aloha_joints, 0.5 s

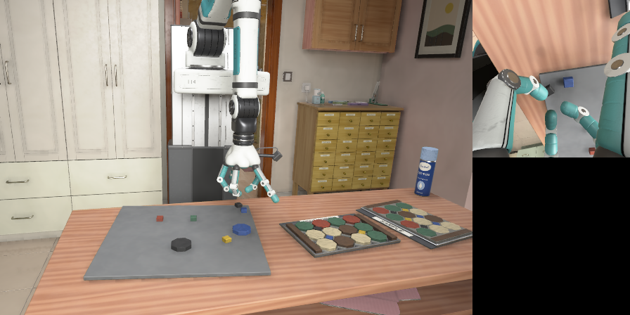R joints -15 49 127 2 3 78, 407 94 53, 0 0 -100, 43 -90 0, 27, tips 0 -22 132, 113 -37 129, 13 17 133, -13 18 133, -113 -37 129. Torso joints 861. Base. Camera 1347 -52 412, -96 13 -26, 13 99 4
[-0.262, 0.851, 2.223, 0.031, 0.061, 1.356, 0.17, 0.000, -0.022, 0.132, 0.113, -0.037, 0.129, 0.013, 0.017, 0.133, -0.013, 0.018, 0.133, -0.113, -0.037, 0.129, 0.861, 0.000, 0.000, 0.000]

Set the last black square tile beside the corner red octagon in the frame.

[-0.244, 0.854, 2.234, -0.018, 0.056, 1.411, 0.17, 0.000, -0.022, 0.132, 0.112, -0.037, 0.130, 0.013, 0.017, 0.133, -0.013, 0.018, 0.133, -0.113, -0.037, 0.129, 0.861, 0.000, 0.000, 0.000]
